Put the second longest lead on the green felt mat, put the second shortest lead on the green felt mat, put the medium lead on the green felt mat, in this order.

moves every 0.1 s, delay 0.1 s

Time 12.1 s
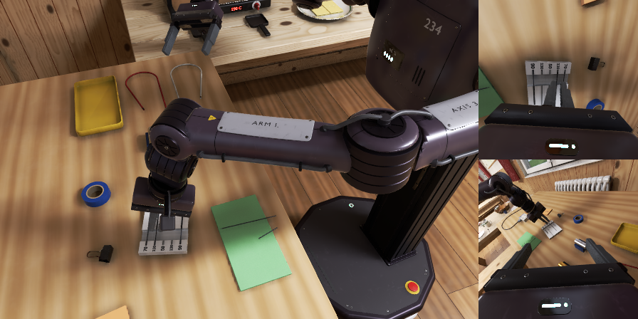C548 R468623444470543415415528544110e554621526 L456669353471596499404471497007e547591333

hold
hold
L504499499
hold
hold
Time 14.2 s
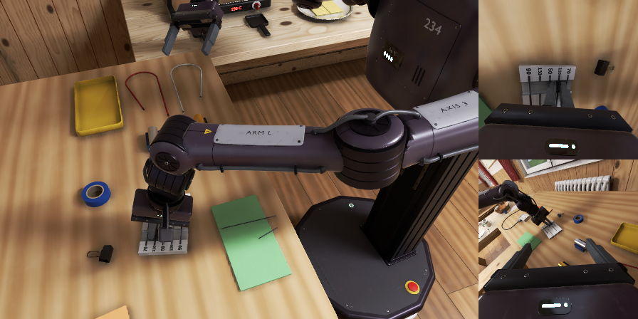C548 R467623444470543415415528544110e554621526 L455677352471596499404471497007e546595338

hold
hold
hold
L503498499
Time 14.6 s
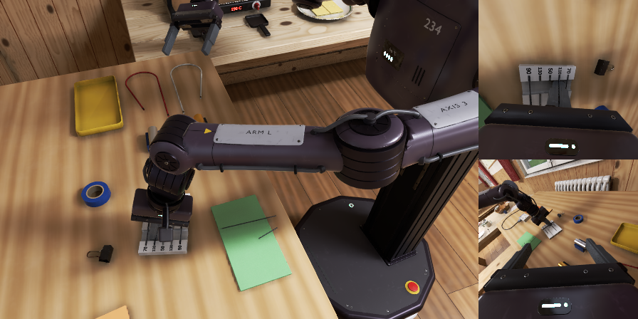C548 R467623444470543415415528544110e554621526 L454677353471596499404471497001e546595338

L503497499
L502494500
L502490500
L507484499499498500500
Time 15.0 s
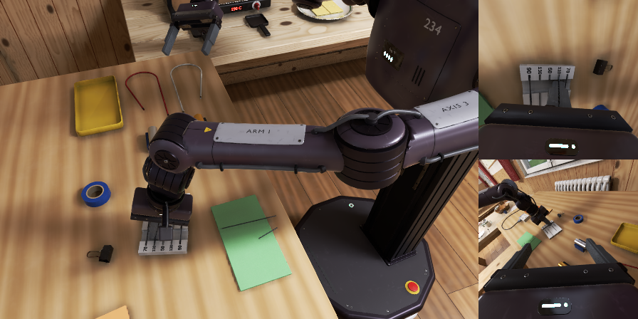C548 R467623444470543415415528544110e554621526 L454675352471596499404471497001e546594337

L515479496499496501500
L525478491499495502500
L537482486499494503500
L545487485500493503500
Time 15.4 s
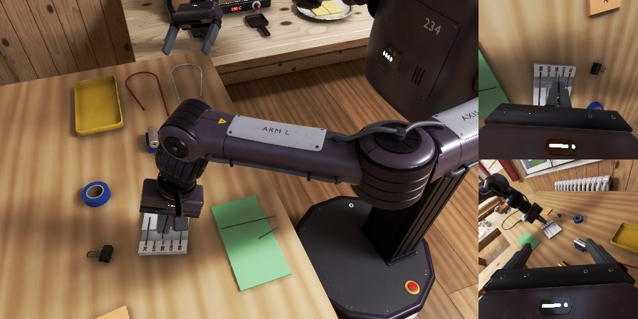C548 R467623444470543415415528544110e554621526 L465666349468595495406468490001e553590320

L548491485501493502500
L549495484501494500500e529495465
L549499484502494500500e530494470
L549501484502494500500e533497470
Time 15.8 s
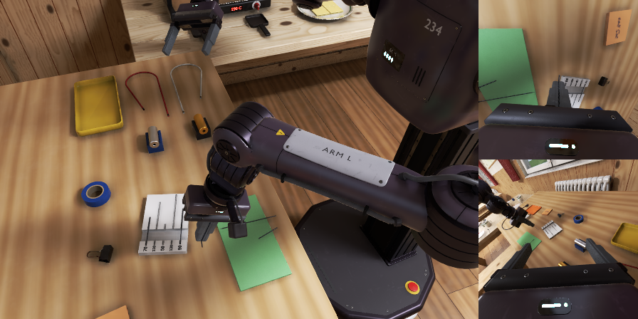C548 R468623444470543415415528544110e554621526 L486663342466594493408466480001e567589302

L549503484502493500500e533494474
L544505486503493499500e530495479
L534507489503495499500e524499484
L523508493502497499500
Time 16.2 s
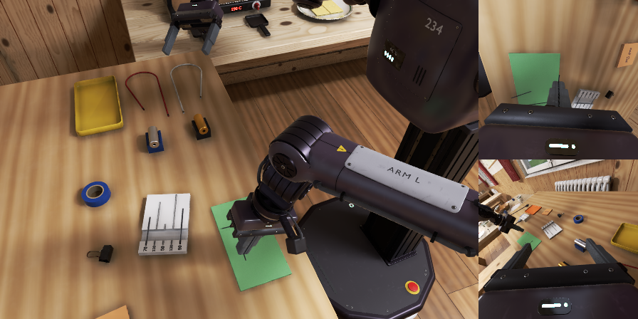C548 R468623444470543415415528544110e554621526 L504666336467594493411466470001e581587292

L510503497500498500500
L503501499
hold
hold
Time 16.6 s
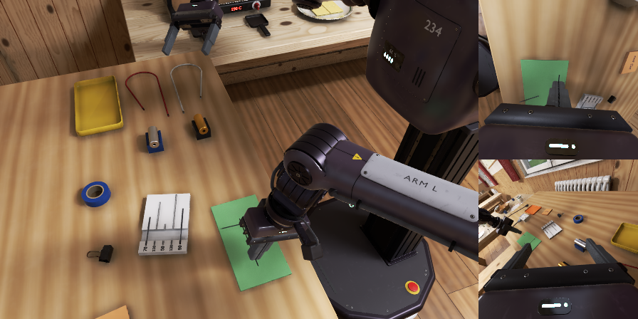C548 R467623444470543415415528544110e554621526 L507667335467594493411467469001e583587291

hold
hold
L500499499
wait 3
L501505500502500494500
